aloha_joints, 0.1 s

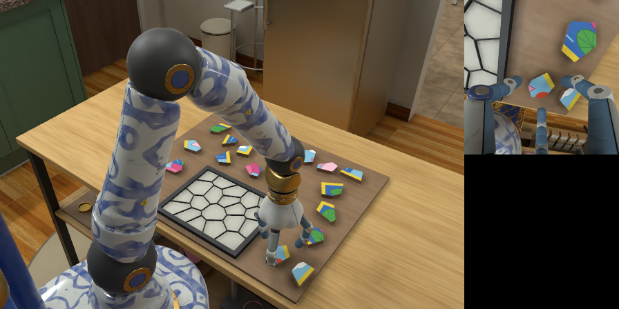R joints 16 14 -5 132 -1 35 84, 359 -132 49, 0 -1 -100, -23 -97 1, 71, tips 0 -44 147, 38 22 146, -38 22 146. Torso joints 505. Base. Camera -217 -460 828, 62 48 -62, 61 -80 -2
[0.278, 0.241, -0.079, 2.298, -0.015, 0.608, 1.461, 0.50, 0.000, -0.044, 0.147, 0.038, 0.022, 0.146, -0.038, 0.022, 0.146, 0.505, 0.000, 0.000, 0.000]

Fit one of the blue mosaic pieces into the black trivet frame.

[0.278, 0.244, -0.080, 2.299, -0.014, 0.601, 1.461, 0.51, 0.000, -0.044, 0.147, 0.038, 0.022, 0.146, -0.038, 0.022, 0.146, 0.505, 0.000, 0.000, 0.000]
